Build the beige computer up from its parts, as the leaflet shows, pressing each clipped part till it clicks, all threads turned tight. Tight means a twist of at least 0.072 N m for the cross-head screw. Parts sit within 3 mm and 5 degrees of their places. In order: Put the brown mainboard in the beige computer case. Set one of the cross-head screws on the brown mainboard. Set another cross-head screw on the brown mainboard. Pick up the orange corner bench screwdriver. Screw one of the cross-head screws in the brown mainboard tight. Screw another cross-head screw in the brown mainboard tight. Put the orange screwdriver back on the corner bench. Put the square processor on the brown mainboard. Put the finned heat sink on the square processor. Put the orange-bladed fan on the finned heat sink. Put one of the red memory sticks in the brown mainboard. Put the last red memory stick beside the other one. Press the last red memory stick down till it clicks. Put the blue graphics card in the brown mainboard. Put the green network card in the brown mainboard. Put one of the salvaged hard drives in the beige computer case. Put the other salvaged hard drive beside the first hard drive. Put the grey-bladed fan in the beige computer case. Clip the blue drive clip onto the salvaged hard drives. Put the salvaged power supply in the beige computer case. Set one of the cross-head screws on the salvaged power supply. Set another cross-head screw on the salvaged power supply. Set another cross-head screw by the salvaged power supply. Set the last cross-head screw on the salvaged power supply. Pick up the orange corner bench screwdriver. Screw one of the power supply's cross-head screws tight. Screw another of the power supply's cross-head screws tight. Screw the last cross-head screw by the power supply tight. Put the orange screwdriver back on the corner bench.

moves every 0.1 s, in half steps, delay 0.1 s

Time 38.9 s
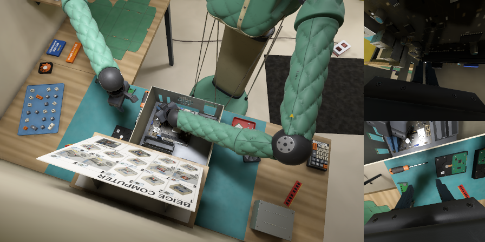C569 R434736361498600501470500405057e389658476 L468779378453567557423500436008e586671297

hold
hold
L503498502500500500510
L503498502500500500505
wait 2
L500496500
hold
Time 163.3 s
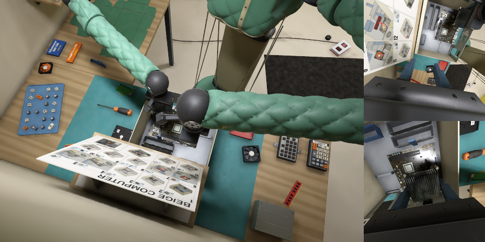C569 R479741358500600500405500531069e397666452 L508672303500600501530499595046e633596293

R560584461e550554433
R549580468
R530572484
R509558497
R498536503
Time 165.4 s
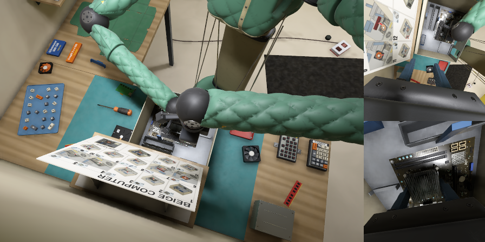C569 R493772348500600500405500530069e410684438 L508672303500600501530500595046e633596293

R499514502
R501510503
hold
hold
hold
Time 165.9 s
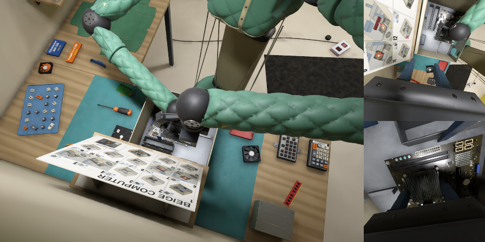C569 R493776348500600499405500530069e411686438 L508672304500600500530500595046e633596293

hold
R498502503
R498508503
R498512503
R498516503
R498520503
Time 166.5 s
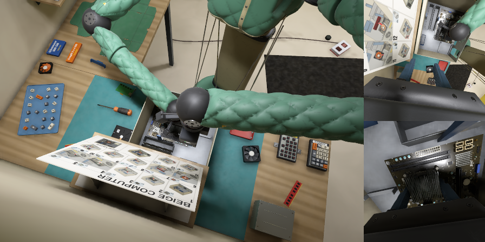C569 R493777348500600499405500530069e411686438 L508672304500600500530500595046e633596293

hold
hold
R498512503
R498506503
R498504503
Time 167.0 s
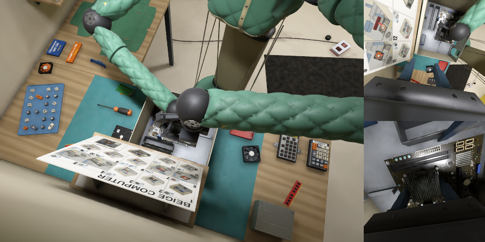C569 R493777348500600500405500530069e411686438 L508672304500600501530499595046e632596293

hold
hold
R498500503
R498494503
R498492503
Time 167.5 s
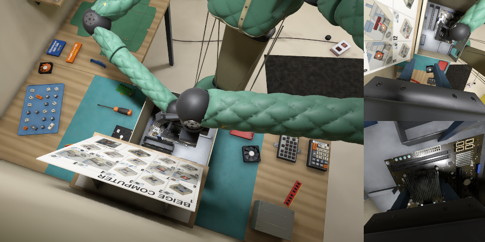C569 R493777348500600499405500530069e411687438 L508672303500600501530500595046e633596293

R498490503
hold
hold
R499490502499500502511
hold
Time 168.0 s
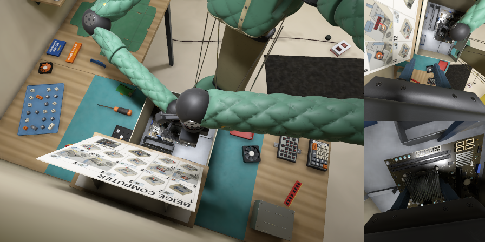C569 R493777348500600499405500530069e411687438 L508672303500600501530499595046e633596293

hold
R498492503
R498482503
R499452502e494478491
R488426507e482460498
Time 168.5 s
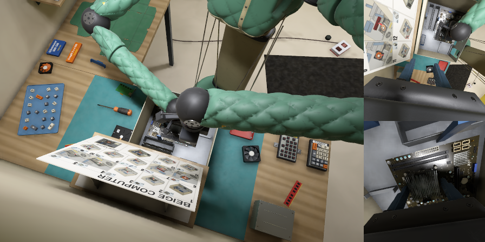C569 R492773348499600499405500530080e411686438 L508672304500600500530500595046e633596293

R470414519e471452514
R449412528503498499500e460448534
R432410536503496499500e456444547
R424412540503496499500e457444556
R418412543503496499500e458442561
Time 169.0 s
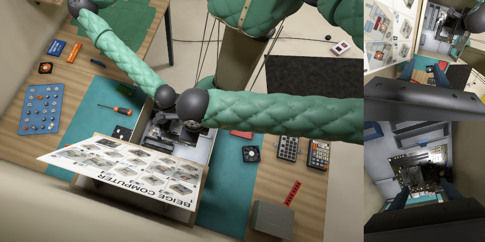C569 R481751353499600500404499529080e402672445 L508672304500600501530500595046e633596293

R414424545504496501508e461448568
R405438547504496501500e465454573
R400456551506496499500e468458580
R396478553506494499500
R393496555
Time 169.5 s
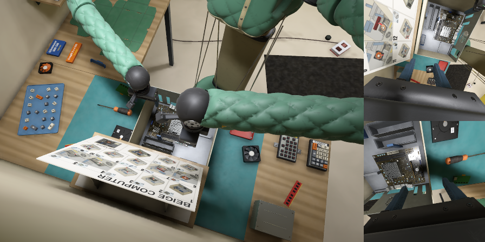C569 R456736365500600503403499525088e391658466 L508672304500600501530500595046e633596293

R391512557503496499500
R390520556504494501500e489490573
R391522554504494501500e492488565
R396522553503494499500e496492560
R393522555503496499500e498498559
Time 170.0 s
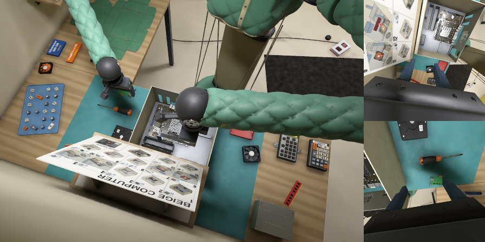C569 R427740379500600506402499520088e387653489 L508672304500600500530500595046e633596293

R394520554504496501500e500496550
R395520552504494501500e501498542
R392522552504494501500e501496542
R393522555e502498533
R396520553503496499500e503500528
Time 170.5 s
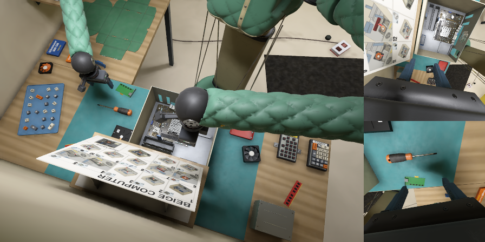C569 R399746393501600510401499515088e386651507 L507672304500600500530500595046e633596293

R394520554504494501500e503502521
R396520553503494502500e502500516
R394520554503494502500e502504511
R398520551504494501500e502508504
R395520552e501506496
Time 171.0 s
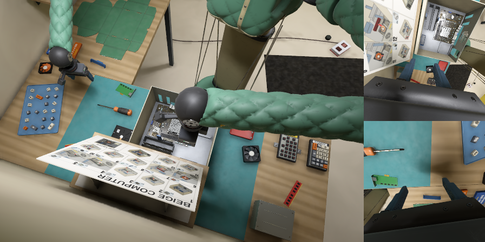C569 R370753408500599513401499510088e387650517 L507672304500600500530500595046e633596293

R395522552503496499500e500508490
R395520552504494501500e501512488
R394518554504494501500e499514480
R396518553503494502500e498514474
R396518553503494502500e499518470
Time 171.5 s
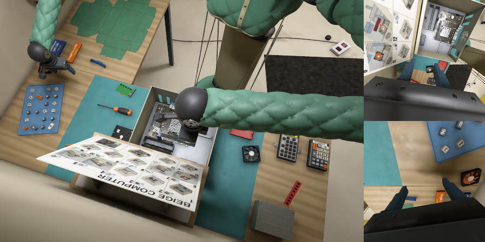C569 R341759422501599516400500505088e388651519 L507672304500600500530500595046e633596293

R398520551e496522459
R396518550502496501500e496524452
R392520552504494501500e500530442
R399518552504494501500e499534434
R408518546503496502500
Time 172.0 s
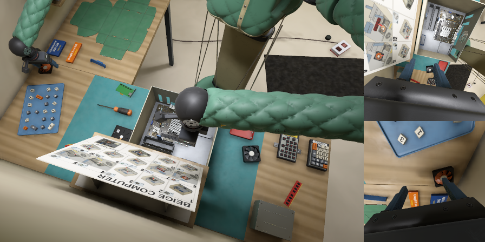C569 R313766435501598519400501500088e388654514 L507672304500600500530500595046e633596293

R429510537503496502500
R458506522
R483500510
hold
hold
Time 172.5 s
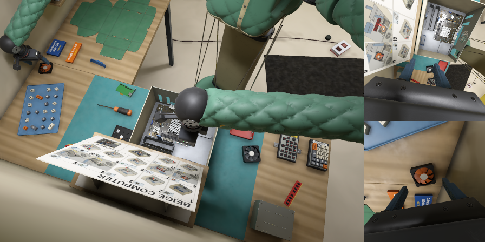C569 R299769442500598521400500498088e388659506 L507672304500600500530500595046e633596293

hold
hold
hold
hold
R504494498
R507494497
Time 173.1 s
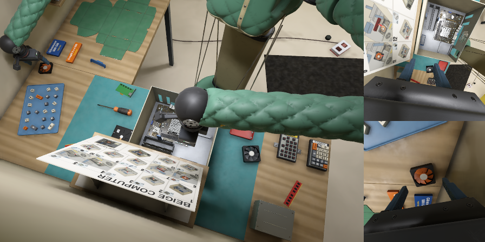C569 R299769442500598521400500498088e388659506 L507672304500600500530500595046e633596293

hold
R504494501
hold
hold
R503524502
R504550505500498500500
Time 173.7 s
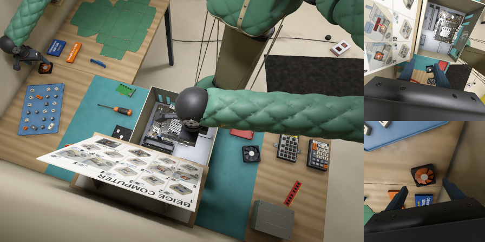C569 R299769442500598521400500498088e388659506 L507672304500600500530500595046e633596293

R504558508
R502546508
R503532509499500502500
R506518506e505524460
R505504503
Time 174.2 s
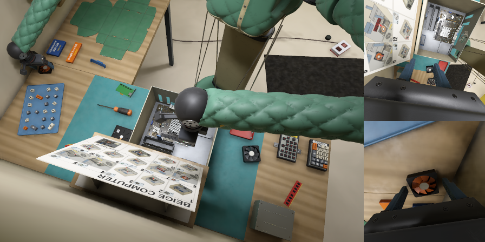C569 R299782443500598521400500498088e389667501 L507672304500600500530500595046e633596293

hold
hold
R503496502500500500460
R503496502500500500460
R503494502500500500460
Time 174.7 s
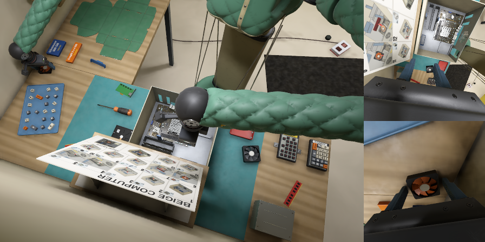C569 R299783444499598520400500498088e389667500 L508672304500600500530500595046e633596293

R503494499500500500460
R504494501500500500490
R504494501500500500490
R503494502502500501490
hold
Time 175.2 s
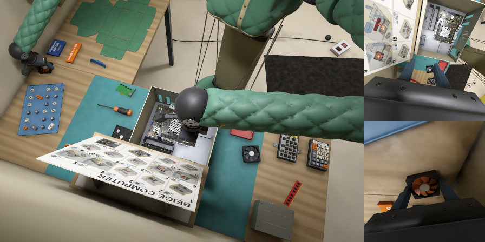C569 R299783444500598521400500498069e389667500 L507672304500600500530500595046e633596293

hold
hold
hold
hold
R508466498497498501500
R519440493497494501500
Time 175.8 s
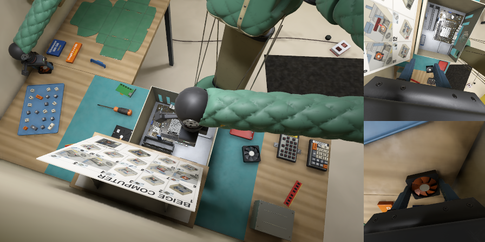C569 R300783443499598521400500497069e389667500 L507672304500600500530500595046e633596293

R552438477497478498500
R591452458494460494500e495470535
R611460447494448494500e496472531
R615464445493446493500e497480522
R616466443494446491500e500488514
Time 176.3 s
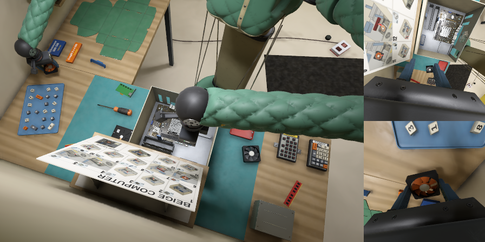C569 R318770434496599516406502467069e388656515 L508672304500600500530500595046e634596293

R611470447494448491500e500492507
R615468445493448493500e499492504
R615468445494448494500e498494496
R617466444494446494500e498498492
R615468445496446495500e497500483
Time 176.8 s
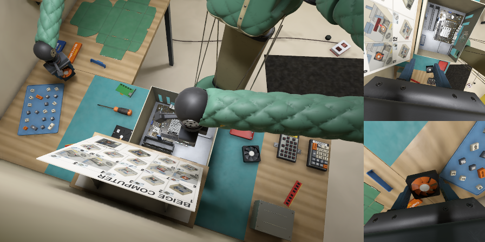C569 R347763420496600509431504427069e388651523 L507672304500600500530500595046e633596293

R614466446495448497500e496500478
R612468445494448498500e495500475
R613466444494448498500e494498469
R615468445496446499500
R615466445494446501500
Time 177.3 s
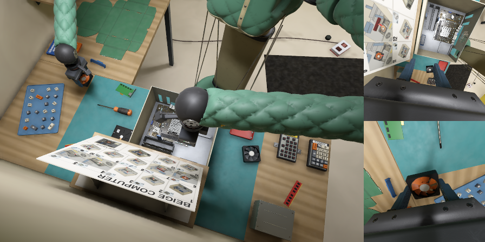C569 R376755405495600502473501404069e388649522 L508672304500600500530500595046e633596293

R615466445494446501500
R614468446494448501500e494506445
R611468447494450501500e493500439
R611466447496448502500
R615466445496446502500
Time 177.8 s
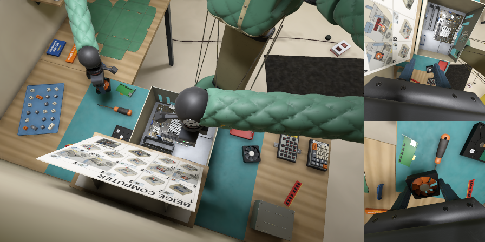C569 R405747391494600494521496402069e387649513 L507672304500600500530500595046e633596293

R612468448497448505500
R614468446496448507500e498502414
R611468447496450507500e501500406
R614466446496448507500e503498403
R614466446496448507500
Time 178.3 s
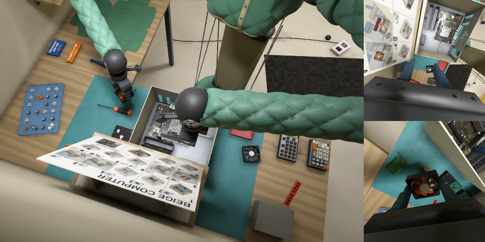C569 R435739376493599488564495424069e386649495 L507672304500600500530500595046e633596293

R612468445496450507500
R616474446496450507500
R612484448496454507500
R611506450496462507500e529512382
R609530450497470505500
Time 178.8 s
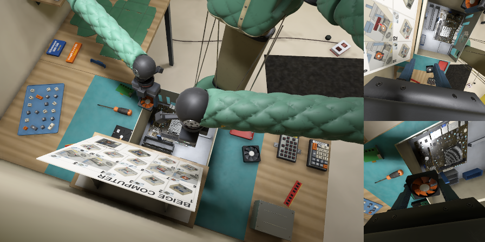C569 R464733362493598481591498459069e389649469 L508672304500600500530500595046e633596293

R598556455498482503500
R589574461
R581584466
R571584471
R548576482
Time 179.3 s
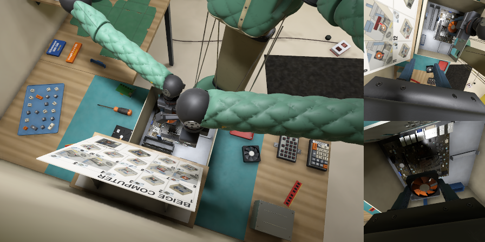C569 R488751350493598480595500469069e399661442 L508672303500600501530499595046e633596293

R522562493
R504538501
R499522504
R498506503500500500500
hold
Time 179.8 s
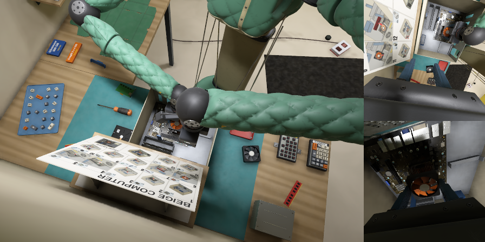C569 R493764348493598479595500469069e405671436 L508672304500600500530500595046e633596293

hold
hold
hold
R498498506
hold
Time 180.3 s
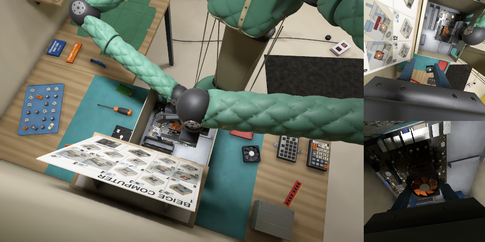C569 R493764348493598480595500469069e405671436 L508672303500600501530499595046e633596293

hold
hold
hold
R501512503500498500500
R501526503503498499500
R501526503
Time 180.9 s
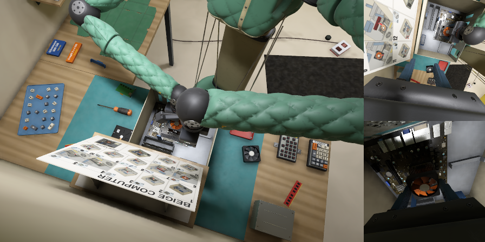C569 R493765348493598480595500470069e405671437 L508672304500600500530500595046e633596293

R501518503
hold
hold
hold
R499500502
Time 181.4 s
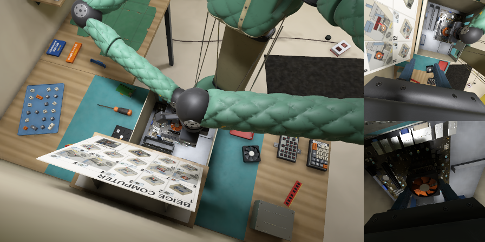C569 R493770348494598481595500470069e406674436 L508672304500600501530500595046e633596293

R499504502
R499506504
R499510504
R499514504
R499516504
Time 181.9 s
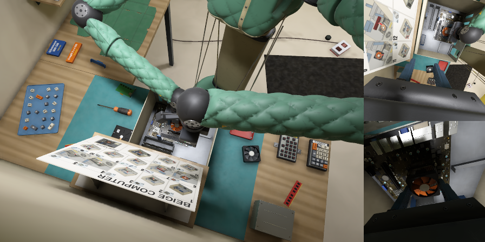C569 R493770348494598480595500470069e406674436 L508672304500600500530500595046e633596293

hold
hold
R499508504
R499504504
R499502504
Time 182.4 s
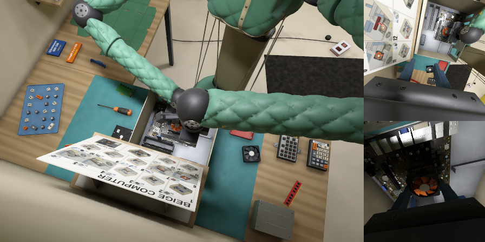C569 R493770348494598480595500470069e407674436 L508672303500600501530499595046e632596293

R499502504500500500500
hold
hold
R499498504
R499496504
R499492504
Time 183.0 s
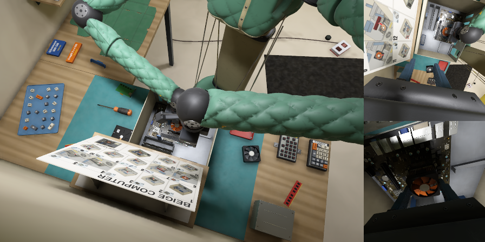C569 R493770348494598480595500470069e406674437 L508672303500600501530500595046e633596293

R499490504
hold
hold
R499490504500500500511
hold
hold
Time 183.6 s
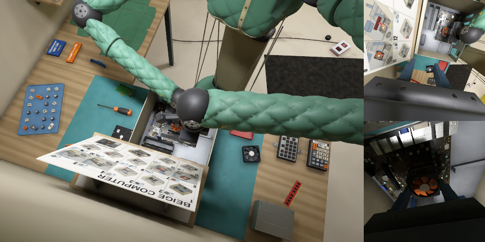C569 R493770348494598480595500470069e406674437 L508672303500600501530500595046e633596293

hold
hold
hold
R494482501 L492516519508492503472
R489450502500502500500 L480548547523478508500
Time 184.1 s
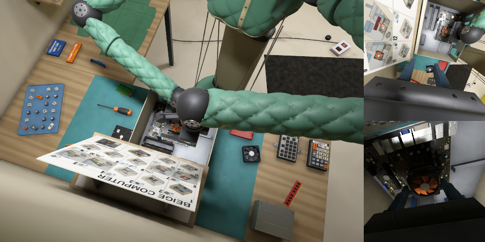C569 R493769348494598480595500470080e406674437 L508672304500600501529499596046e633596293

R468426500501510498500 L473572569534466511500e480558484
R441422494503516495500 L468576575538462511500e480566484
R417420487503520495500 L466576579540462513500e484574484
R410424487503522495500 L467576577539464514500e489578488
R405426487502524494466 L467578577539462514500
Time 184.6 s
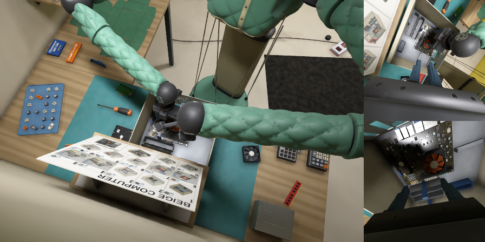C569 R479751346494598483591498459080e400663443 L500691321486594530501470595018e631609290

R404436485502522494500 L467576574537462513500
R397442484503522495500e480460533 L466570571537464513500
R392452485505524496500 L470566566535466512500
R389470485503528495500 L477552552529474510500
R388496487503532495500 L486532534517484507500
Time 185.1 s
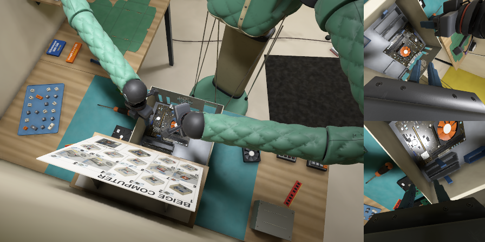C569 R452736342496599487580495440046e393652454 L492710338464579550478441578018e631628289

R389522490505534496500 L492512519509492504500
R394546493505536496500 L496504509503496502500
R400560498505538496500 L499500504
R403562497505538496500e510532490
R403562497505538496500e511530483
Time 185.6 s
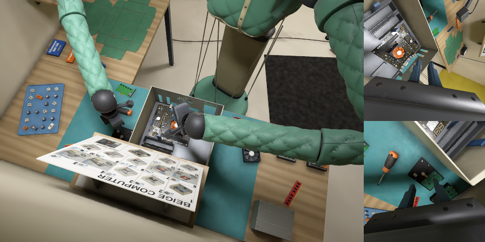C569 R424746339497600493556495418046e392656461 L490714341459575552475436573018e632635289

R404562495504538498500
R404558493504536498500
R402550487504532498500
R396540478504526498500
R394530471503520499500e528526437
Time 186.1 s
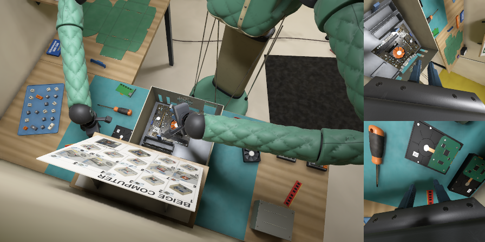C569 R398762336500600498527498404046e394663458 L490713341459575552475436573018e632635289

R398520465502516501500e532522428
R405512465502512501500e537522421 Le484502499
R427506472502508501500
R454500483
R478498493499502502500
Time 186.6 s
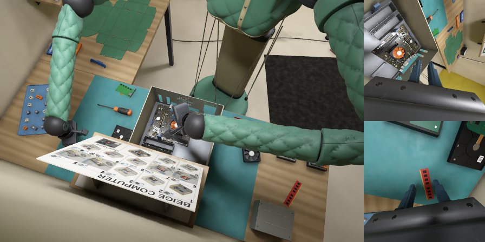C569 R374767328501600501515501401046e399667446 L490713341459575552475436573018e631633289

hold
hold
hold
hold
hold
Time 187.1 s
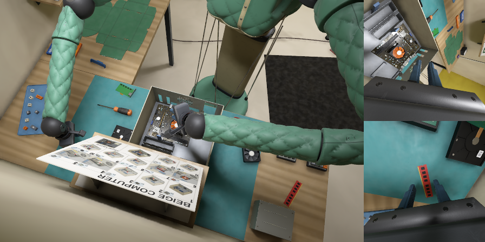C569 R372767327500600500515500401046e400667444 L491713341459575552475436573018e632633289

hold
R502496501 L503498499
R502496501
hold
hold
R501530503
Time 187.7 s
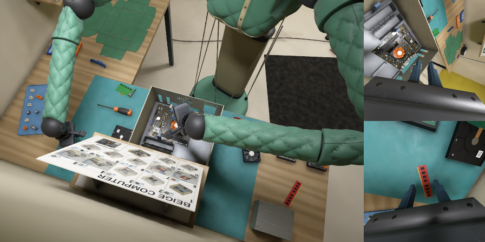C569 R372767327500600500515500401046e400667444 L491714341459575552475436573018e632634289

R501562503
R502574504
R502556501
R502542504e534532458
R502524504 L502498504
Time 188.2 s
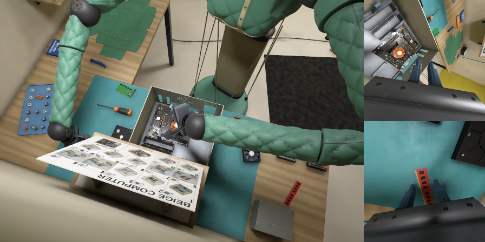C569 R372781327500600500515500401046e405675441 L491714340459575552475436573018e632634289

R502506501
R502502504
hold
R502500504500500500460
R502500504500500500460
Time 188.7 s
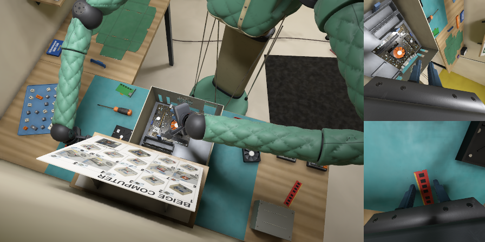C569 R372784327500600500515500401046e406676439 L491714341459575552475436573018e632634289

R501500503500500500460
R501500503500500500490
R502500501500500500490
R501500503500500500490
hold
hold
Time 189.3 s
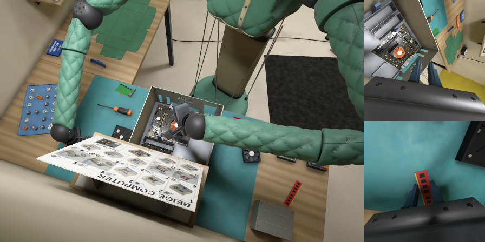C569 R372784327500600500515500401029e406676439 L491714341459575552475436573018e632634289

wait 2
R502474504 L481492499493504503500
R509448504496500502500 L462486496489508505500
R531430504483498503500 L453482497486510507500
R558428510469496506500e459472571 L455482499486510507500
R578424514461494507500 L454480500486510507500
